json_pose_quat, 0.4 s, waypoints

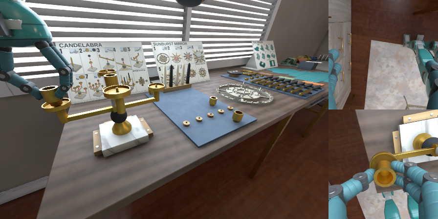R 524 18 180, 0 -3 -100, -23 -97 3, 21, tips 0 -19 144, 12 19 146, -12 19 146. L 221 468 396, 0 0 -100, 0 -100 0, 126, tips 0 75 145, 12 -74 147, -12 -74 147. Base. Head -34 30. Camera 182 -50 276, 72 -48 -50, -56 -83 0
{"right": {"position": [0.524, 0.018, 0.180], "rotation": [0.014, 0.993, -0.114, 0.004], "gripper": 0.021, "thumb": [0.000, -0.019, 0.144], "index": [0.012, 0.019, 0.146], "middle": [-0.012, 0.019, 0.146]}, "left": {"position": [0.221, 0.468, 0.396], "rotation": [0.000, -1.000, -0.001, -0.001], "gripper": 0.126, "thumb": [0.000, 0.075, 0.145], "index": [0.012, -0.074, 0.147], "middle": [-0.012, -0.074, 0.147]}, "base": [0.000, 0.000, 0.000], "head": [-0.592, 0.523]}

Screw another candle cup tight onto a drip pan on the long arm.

{"right": {"rotation": [0.014, 0.996, -0.089, 0.004], "gripper": 0.006, "thumb": [0.000, -0.012, 0.141], "index": [0.012, 0.012, 0.144], "middle": [-0.012, 0.012, 0.144]}, "left": {"rotation": [0.000, -1.000, 0.000, 0.000]}}
